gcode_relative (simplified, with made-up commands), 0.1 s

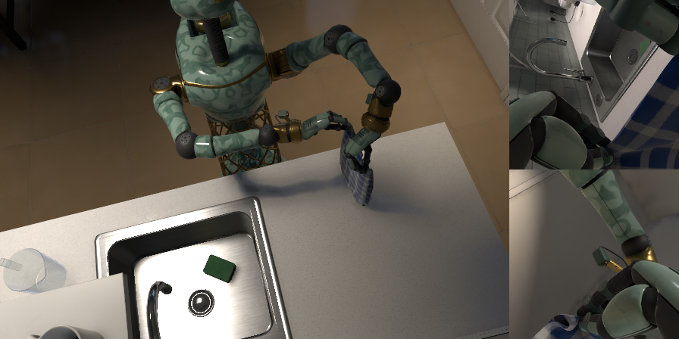R 351 275 1189, 14 83 -54, 8 53 84, 0, tips 11 33 105, 18 41 105, 5 43 105. L 476 279 1189, 44 14 -89, -29 96 0, 0, tips 12 -29 104, 18 -40 105, 3 -38 106. Camera 874 36 2182, -42 -1 -91, 21 97 -11

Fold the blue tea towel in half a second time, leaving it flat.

T1 G91 G1 X0.2 Y10.0 Z-1.6 A1.4 B-0.2 C-0.2 S0.0
T2 G91 G1 X-0.4 Y10.2 Z-1.8 A0.1 B-0.9 C0.5 S0.6
